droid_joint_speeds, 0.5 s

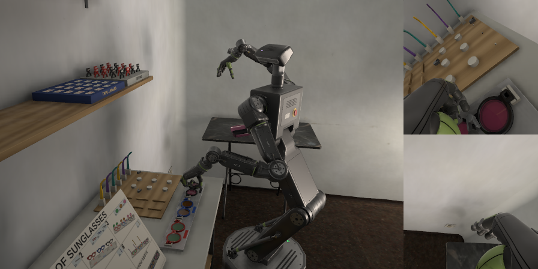R joints 118 43 -78 100 -95 98 -124, 480 -178 453, 0 0 -100, 100 0 0, 96, tips 15 -12 123, 21 106 124, 4 106 125, -13 107 122, -28 104 102. L joints -42 10 55 130 43 -68 -2, 179 487 21, 1 -1 -100, -87 -49 0, 16, tips 17 -25 107, 17 -69 108, 6 -43 73, -10 -41 64, -22 -39 58. Torso joints 453. Base. Camera -700 1477 782, 60 -72 -34, -77 -64 1

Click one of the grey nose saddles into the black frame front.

[0.00, 0.00, 0.00, 0.00, 0.00, 0.00, 0.00, 0.00, 0.000, 0.000, 0.000, 0.000, 0.000, 0.000, 0.000, 0.000, 0.000, 0.000, 0.000, 0.000, 0.000, 0.000, 0.000, -0.02, 0.05, 0.08, 0.13, 0.00, -0.13, 0.11, 0.99, 0.002, -0.023, 0.000, 0.002, 0.016, 0.000, 0.000, -0.002, 0.001, 0.000, 0.002, 0.001, 0.000, 0.002, 0.001, 0.000, 0.000, 0.000, 0.000]
